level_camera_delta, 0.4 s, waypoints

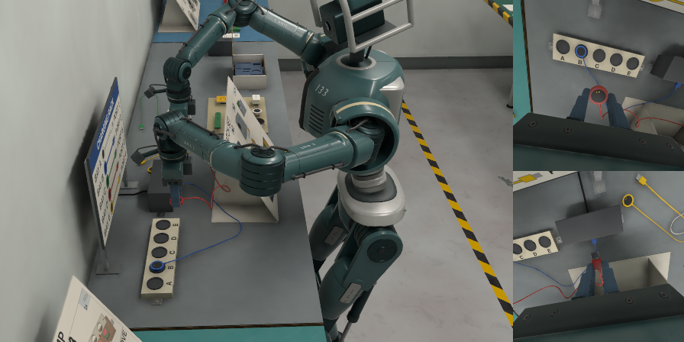R -215 902 1528, -1 100 -1, -4 1 100, 14. L -197 906 1236, 0 100 1, -3 -1 100, 32. Base. Camera 1951, 0 56 83, 100 0 0

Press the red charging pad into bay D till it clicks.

R528578495500500499486 L457575527500501500468 B500500500
